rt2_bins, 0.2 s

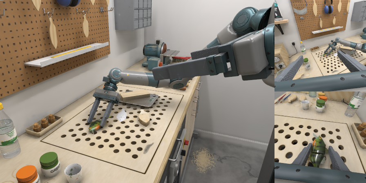R 696 -458 19, 55 50 -67, 67 -74 0, 62. L 582 27 414, 34 -87 -34, -92 -39 7, 128. Camera 821 372 526, -35 -85 -39, -92 38 -1

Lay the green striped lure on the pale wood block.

0 126 126 145 128 128 128 151 128 128 128 128 128 128 0
